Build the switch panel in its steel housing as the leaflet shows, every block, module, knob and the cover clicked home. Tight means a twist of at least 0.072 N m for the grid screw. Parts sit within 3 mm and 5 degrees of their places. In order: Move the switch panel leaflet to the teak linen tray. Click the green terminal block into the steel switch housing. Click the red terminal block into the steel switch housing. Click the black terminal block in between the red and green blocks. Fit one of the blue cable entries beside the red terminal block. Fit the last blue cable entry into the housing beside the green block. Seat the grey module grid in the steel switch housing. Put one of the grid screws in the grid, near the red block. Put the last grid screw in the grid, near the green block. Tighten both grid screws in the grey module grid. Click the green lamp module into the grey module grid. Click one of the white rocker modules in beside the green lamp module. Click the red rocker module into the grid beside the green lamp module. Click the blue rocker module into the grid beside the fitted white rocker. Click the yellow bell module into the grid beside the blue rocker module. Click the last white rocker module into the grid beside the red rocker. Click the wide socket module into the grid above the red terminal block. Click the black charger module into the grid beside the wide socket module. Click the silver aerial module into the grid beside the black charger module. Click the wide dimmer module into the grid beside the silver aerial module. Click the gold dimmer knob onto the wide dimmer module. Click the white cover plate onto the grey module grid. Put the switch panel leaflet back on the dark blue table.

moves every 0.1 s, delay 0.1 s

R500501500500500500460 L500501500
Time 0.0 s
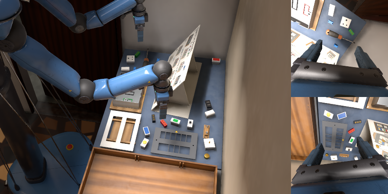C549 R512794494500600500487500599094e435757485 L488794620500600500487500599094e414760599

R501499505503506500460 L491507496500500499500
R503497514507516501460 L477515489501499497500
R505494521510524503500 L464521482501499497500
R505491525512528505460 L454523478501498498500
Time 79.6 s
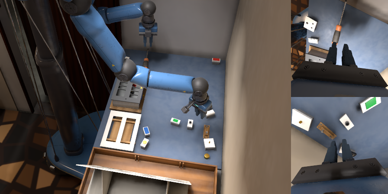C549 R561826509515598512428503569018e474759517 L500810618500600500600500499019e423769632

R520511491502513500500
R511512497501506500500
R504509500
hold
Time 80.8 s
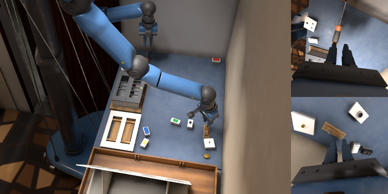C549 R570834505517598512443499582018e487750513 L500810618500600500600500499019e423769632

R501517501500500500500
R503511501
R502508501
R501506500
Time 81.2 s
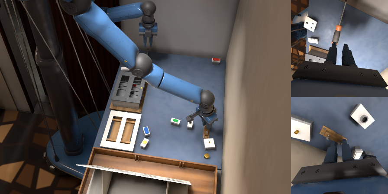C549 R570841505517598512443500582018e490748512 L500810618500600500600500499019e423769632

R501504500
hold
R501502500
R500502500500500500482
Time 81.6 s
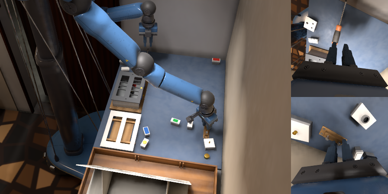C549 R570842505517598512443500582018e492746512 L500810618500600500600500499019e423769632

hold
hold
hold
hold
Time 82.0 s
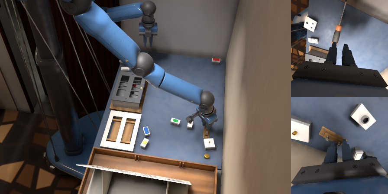C549 R570842505517598512443500582015e492746512 L500810618500600500600500499019e423769632

hold
hold
hold
R501493500
R499485502500499500500
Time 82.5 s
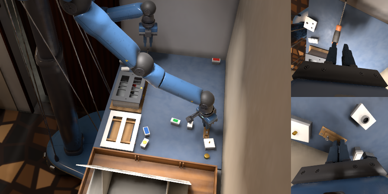C549 R570841505517598512443500582008e492746512 L500810618500600500600500499019e423769632

R490483512500496500500
R479484523499492501500
R470487532499488501500
R465489538499485501500
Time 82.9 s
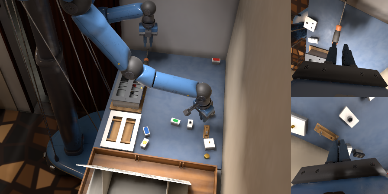C549 R566834510516598512438500579008e481755516 L500810618499600500600501499019e423769632

R463491541500484501500
R463492541500484501500
R463493541500484501500
R463494541500484501500
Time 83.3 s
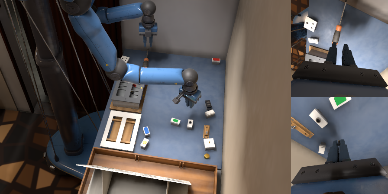C549 R551829527512598514422501563008e464763523 L500810618500600500600500499019e423769632

R462495540500484501500
R462495541501484501500
R462495541501484501500
R462495540501484501500
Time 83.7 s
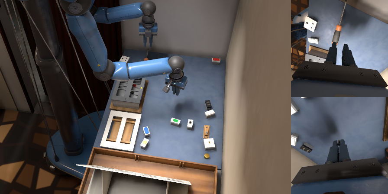C549 R532825548507598516408500539008e450767526 L500810618500600500600500499019e423769632

R462495540501484500500
R462496540501484500500
R461496540502485501500
R460496539502485501500
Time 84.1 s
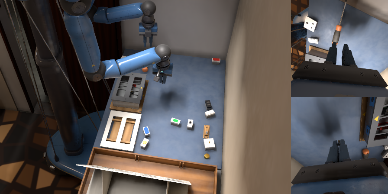C549 R518823563504598518402501519008e440769527 L500810618500600500600500499019e423769632

R460498537502485500500
R461499534502487500500
R465502525501491501500
R468504515501494501500
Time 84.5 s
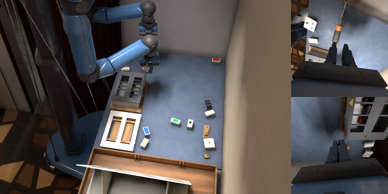C549 R501821579500598520400501498008e433769525 L500810618500600500600500499019e423769632

R465506506
R461507500
R467507498
R476505498
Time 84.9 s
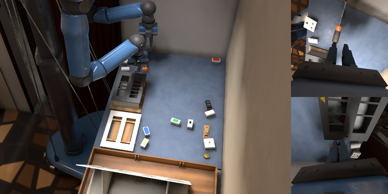C549 R483823583499598520400500493008e426768518 L500810618500600500600500499019e423769632

R488503499
R497502500500499500500
R500502501
hold
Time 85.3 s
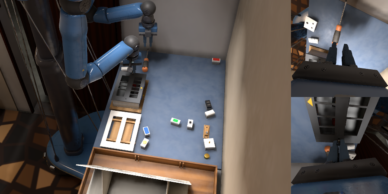C549 R479824583499598521400500492008e423768514 L500810618500600500600500499019e423769632

R500501500
hold
R500501500
R500503500
R501505501
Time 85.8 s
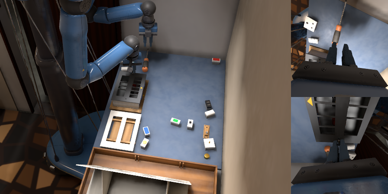C549 R479824583499598521400500492008e423768514 L500810618500600500600500499019e423769632

R501506501
R500506500
R499506499
R499506500
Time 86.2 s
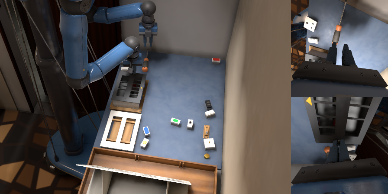C549 R479826583499598521400500492008e423768515 L500810618500600500600500499019e423769632

R500506500
R501505500
R500505500
R500505500
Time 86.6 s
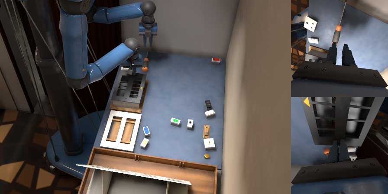C549 R479828583498598521400500492008e423768515 L500810618500600500600500499019e423769632

R500504500
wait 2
R500501500500500500510
R500501500500500500507
hold
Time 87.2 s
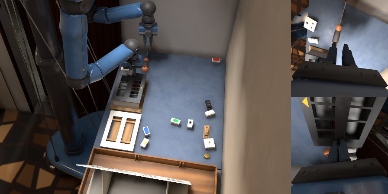C549 R479829583498598521400500492008e423768515 L500810618500600500600500499019e423769632

hold
hold
hold
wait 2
R502493498
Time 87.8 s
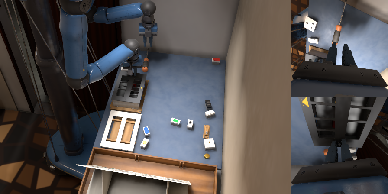C549 R479829583498598521400500492015e423768515 L500810618500600500600500499019e423769632

R506485495499499500503
R517486485498497499500
R528491474497495498500
R536495466495494497500
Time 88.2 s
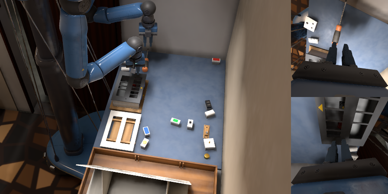C549 R484823578499598519401501489017e423768516 L500810618500600500600500499019e423769632

R540498463494494497500
R542500462494493497500
R542501462494493497500
R542502461494493497500
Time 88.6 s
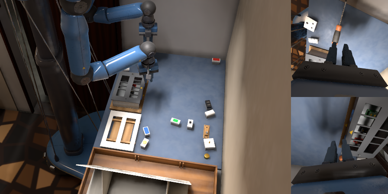C549 R501822562501599512402504479018e427769521 L500810618500600500600500499019e423769632

R542502461494493497500
R542502461494493497500
R542503462494493497500
R542503461493493497500
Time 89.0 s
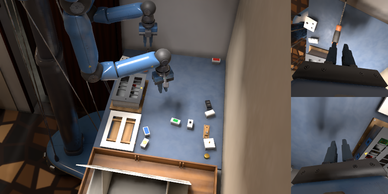C549 R520823544504600504405505468018e437769525 L500810618500600500600500499019e423769632

R542503461493493498500
R542504462494493498500
R542505462494493498500
R542505462493493498500
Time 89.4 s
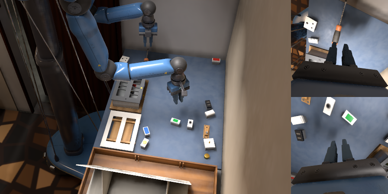C549 R538824527507600496409504458018e452767526 L500810618500600500600500499019e423769632

R542505461493493498500
R542506461494493498500
R541507463494493498500
R536508467494494498500
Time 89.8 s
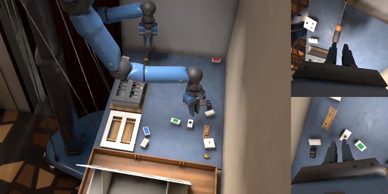C549 R556826510509599488414502448018e469762523 L500810618500600500600500499019e423769632

R529510473496496498500
R519513482497497499500
R510513491
R504508497
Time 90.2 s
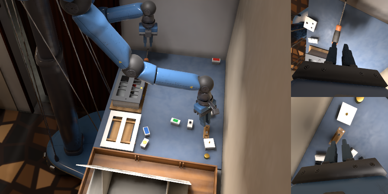C549 R566830500511598484417500444018e482754519 L500810618500600500600500499019e423769632

hold
hold
R503512495
R506521491
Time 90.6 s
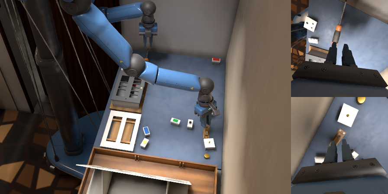C549 R567832499512598483418500443018e483753518 L500810618500600500600500499019e423769632

R505520492
R503515496
R502511498
R501508499
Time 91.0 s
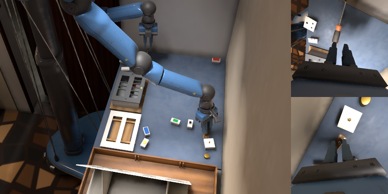C549 R568839496511598483418500443018e490748516 L500810618500600500600500499019e423769632

R500506499
R501504499
hold
R501502500
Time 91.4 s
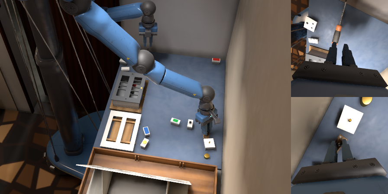C549 R568842496512598483418500443018e493746516 L500810618500600500600500499019e423769632

R500503500500500500482
hold
R501501500
hold
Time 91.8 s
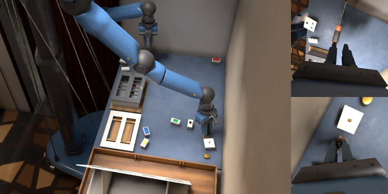C549 R569842496512598483418500443013e493746516 L500810618500600500600500499019e423769632

hold
hold
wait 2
R500493501
R498485502
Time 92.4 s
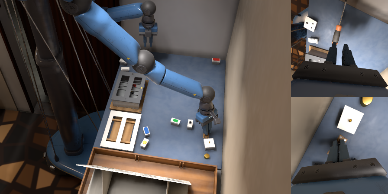C549 R569841496512598483418500443008e493746516 L500810618500600500600500499019e423769632

R487483506500498500500
R476484510500496500500
R464486515500495500500
R455487519500493500500
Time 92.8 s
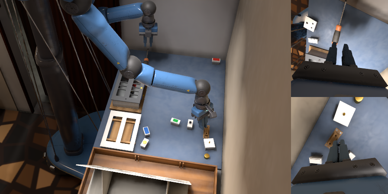C549 R562833499513598483420500440008e480756518 L500810618499600500600501499019e423769632

R449488522500492501500
R447489523501492501500
R446491523501492501500
R446492523500492501500
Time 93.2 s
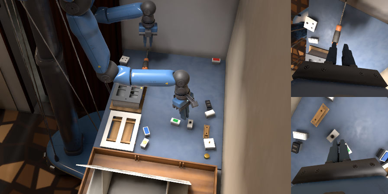C549 R539827509515598485427501431008e454766523 L500810618500600500600500499019e423769632

R446492523500492501500
R446492524500491500500
R446493524500491500500
R446494524500492501500
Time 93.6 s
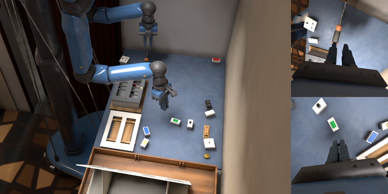C549 R519823518516598487436500423008e429769524 L500810618499600500600501499019e423769632

R446495524501492501500
R446496523501491500500
R446496523500491500500
R446497524500492500500
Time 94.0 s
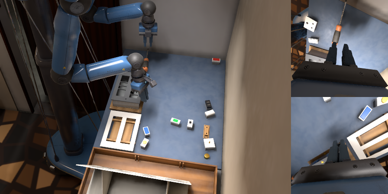C549 R492820530518598489447500415008e407765519 L500810618500600500600500499019e423769632

R452501521501493500500
R462505516501494501500
R476510511501496501500
R488516506
